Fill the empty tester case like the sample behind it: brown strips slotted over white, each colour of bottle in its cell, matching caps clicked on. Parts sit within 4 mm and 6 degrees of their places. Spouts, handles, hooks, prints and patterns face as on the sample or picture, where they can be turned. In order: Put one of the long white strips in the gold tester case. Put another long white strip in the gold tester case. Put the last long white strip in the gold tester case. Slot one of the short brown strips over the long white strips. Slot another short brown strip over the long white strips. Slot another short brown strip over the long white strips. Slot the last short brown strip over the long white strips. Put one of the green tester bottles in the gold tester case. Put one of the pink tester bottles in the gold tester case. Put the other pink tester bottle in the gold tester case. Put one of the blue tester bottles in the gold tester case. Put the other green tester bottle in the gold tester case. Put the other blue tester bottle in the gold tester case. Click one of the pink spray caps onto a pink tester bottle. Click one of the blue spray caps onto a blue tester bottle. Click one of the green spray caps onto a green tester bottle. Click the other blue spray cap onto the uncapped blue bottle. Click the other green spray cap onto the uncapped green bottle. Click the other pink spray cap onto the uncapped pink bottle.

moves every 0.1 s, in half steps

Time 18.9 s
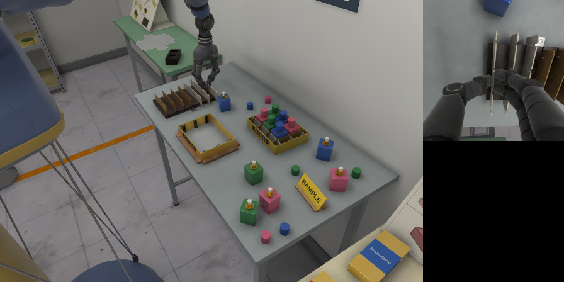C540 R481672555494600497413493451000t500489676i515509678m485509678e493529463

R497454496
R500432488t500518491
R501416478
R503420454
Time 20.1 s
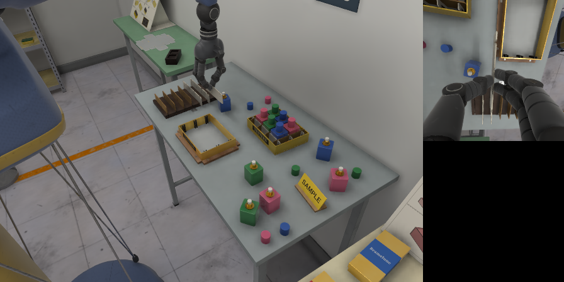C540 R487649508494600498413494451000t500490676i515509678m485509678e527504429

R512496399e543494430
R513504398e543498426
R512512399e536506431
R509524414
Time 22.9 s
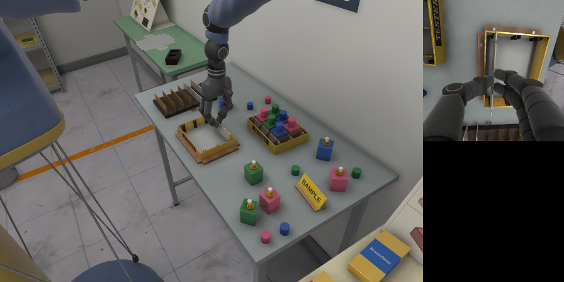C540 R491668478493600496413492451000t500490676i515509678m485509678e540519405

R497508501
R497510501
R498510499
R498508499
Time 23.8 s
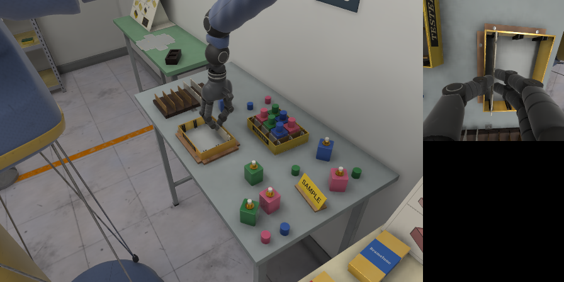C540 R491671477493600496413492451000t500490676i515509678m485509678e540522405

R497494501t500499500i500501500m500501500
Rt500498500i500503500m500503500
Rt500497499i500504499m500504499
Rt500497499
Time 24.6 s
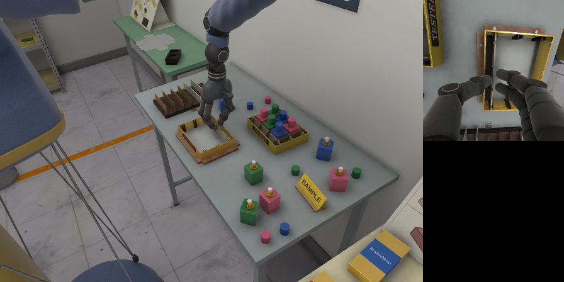C540 R491671477493600496413492451007t500484676i515514678m485514678e540521405

hold
Ri500501500m500501500
hold
hold
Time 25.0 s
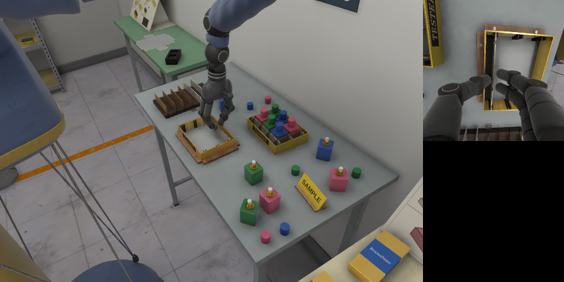C540 R491671478493600496413492451009t500483676i515515678m485515678e540521405

R497484501
R496466503e503480495
R493454517e498472508
R488450539e493472526
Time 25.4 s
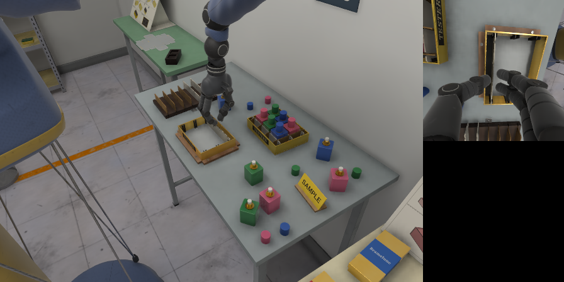C540 R491665479493600496413492451009t500483676i515515678m485515678e540517406

R481456563e479480546
R476468585e469490565
R472486592500500500500e464502574
R474490597
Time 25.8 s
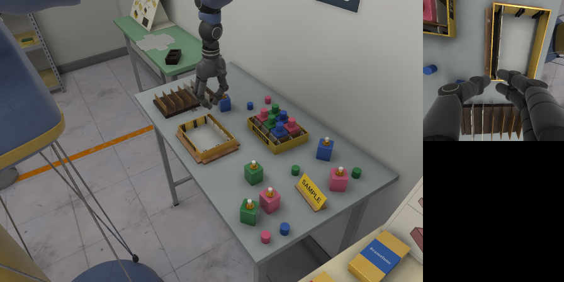C540 R486658496493600496413492451009t500483676i515515678m485515678e534514419

R473496595
R471498594501500498500
R472496596
R472496596e442514575
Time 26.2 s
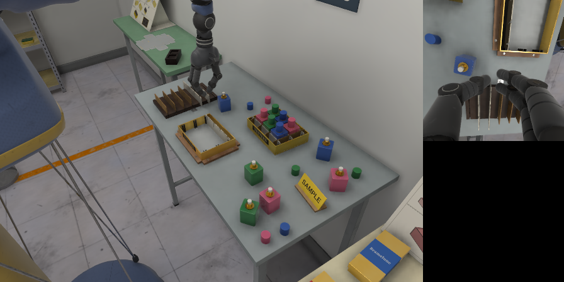C540 R481658518493600496413492451009t500483676i515515678m485515678e523517435

R473500595e438512575
R473502595
R472510592
R475518587
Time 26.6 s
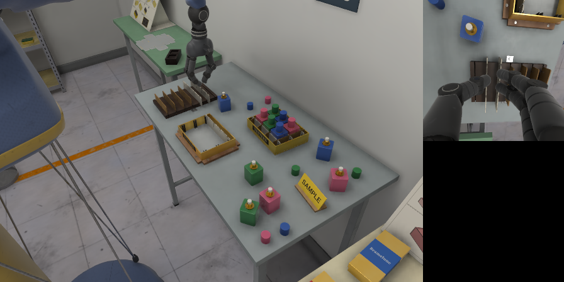C540 R475659539493600496413492451009t500483676i515515678m485515678e508520451

R481528567
R487538541
R492540518504500497500
R497532505
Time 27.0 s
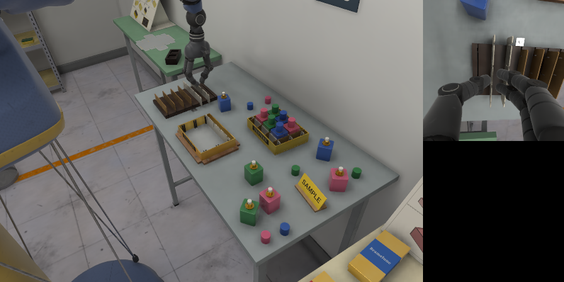C540 R473667550494600496413493451009t500483676i515515678m485515678e498528459

R498526499
R498522499
R498514499
R497504498
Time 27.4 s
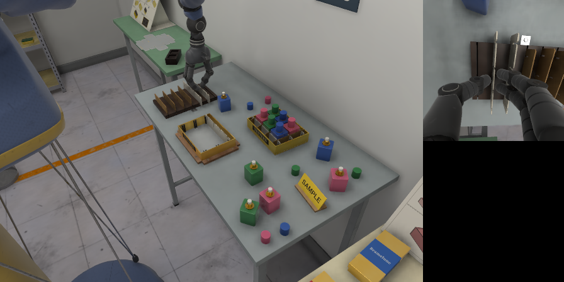C540 R473672550494600497413493451009t500483676i515515678m485515678e497531460

hold
hold
hold
Rt500505500i500496500m500496500
hold
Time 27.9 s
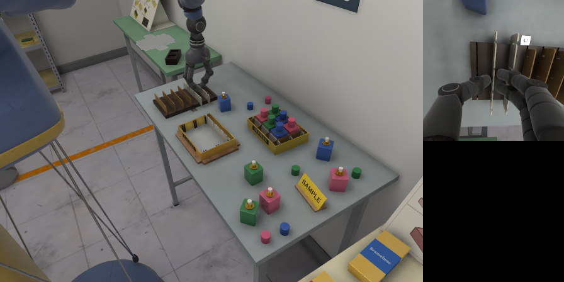C540 R472672550494600497413493451008t500484677i515515678m485515678e497531460

Rt500505500i500496500m500496500
Rt500505500i500496500m500496500
Rt500504500i500496500m500496500
Rt500501500i500501500m500500501
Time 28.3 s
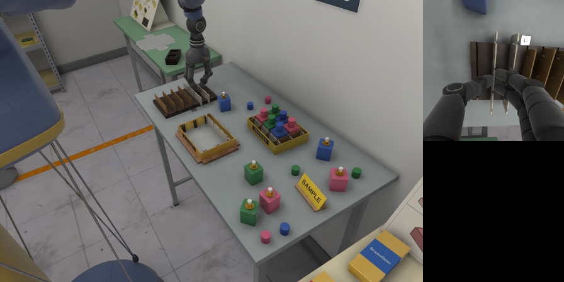C540 R473672550494600497413493451000t500489677i515511678m485511678e497531460

R497494501t500507497i500495498m500495498
R497476501t500514493i500490495m500490495
R497456496t500519490i500485493m500485493e504472505
R499436486
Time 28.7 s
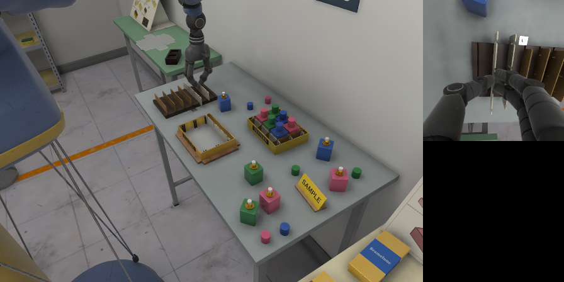C540 R473668550494600497413494451000t500491676i515510677m485510678e499528459

R501424473
R505430450i500486494
R505446429
R507466413
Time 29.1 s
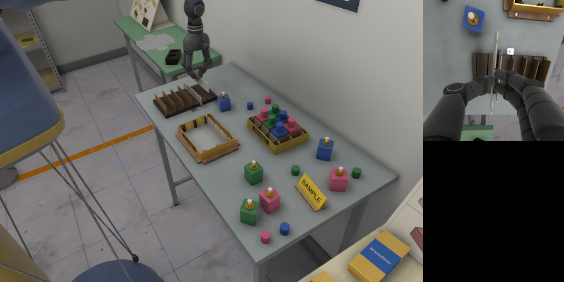C540 R474653539495600498413494451000t500491676i515510677m485510678e510516450

R508482404497500501500e557480442
R508492399e554484440
R508496399
R508498399
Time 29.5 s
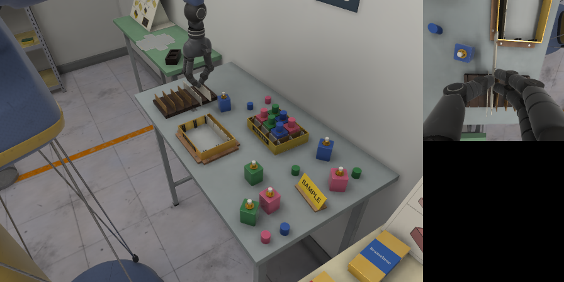C540 R476651517495600497413494451000t500491676i515510677m485510678e523512435

R508498399
R508498399
R507498401e542492432
R507500401e537494434
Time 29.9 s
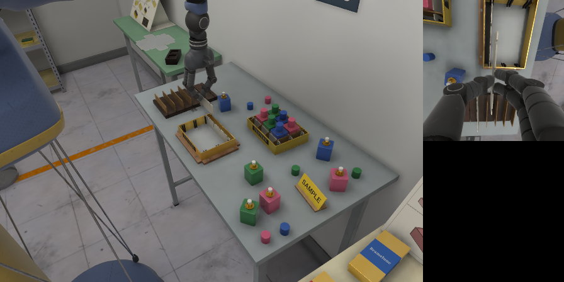C540 R478651495494600498413494451000t500491676i515510677m485510678e533511419

R507504401e536502431
R506514410e530512437
R506526423e526520446
R503532449e516520468
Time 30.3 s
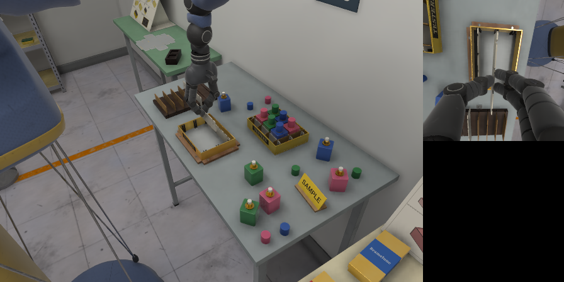C540 R480655475494600497413493451000t500491676i515510677m485510678e540512405

R500528475
R498518492
hold
R496498500
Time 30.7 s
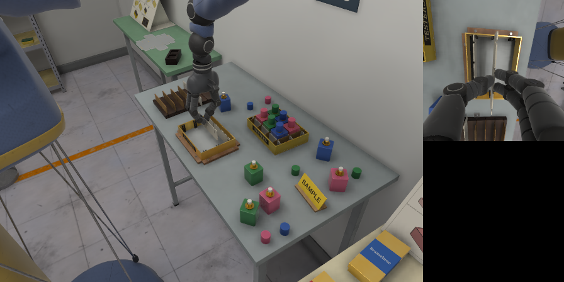C540 R480660472494600497413493451000t500491676i515510677m485510678e541515404

hold
Rm500485493
hold
R497500501
